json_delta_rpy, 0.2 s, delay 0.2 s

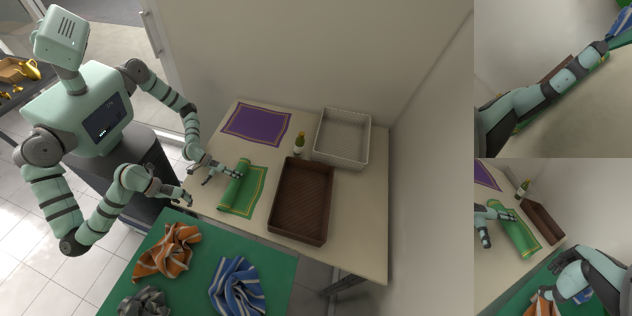R 516 -151 133, 14 3 -99, 97 21 14, 31, tips 13 17 104, 17 61 106, 3 61 105. L 576 61 -12, 48 -11 -87, -88 -6 -47, 81, tips 102 -1 27, 23 -122 80, 3 -130 85. Base. Camera 871 -389 838, -28 54 -79, 92 38 -7

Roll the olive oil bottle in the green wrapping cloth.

{"left": {"position": {"x": 13.2, "y": 0.4, "z": -0.5}}}
